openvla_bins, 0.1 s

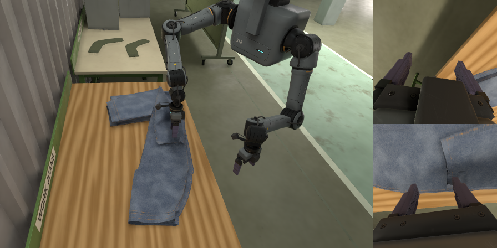R -64 36 1321, -10 86 50, -14 -51 85, 70. L 265 195 1165, -8 74 67, -82 33 -46, 92. Base. Camera 1810, 12 -76 -64

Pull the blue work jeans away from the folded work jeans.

128 120 129 128 128 128 189 128 128 128 128 128 128 249 128 128 128
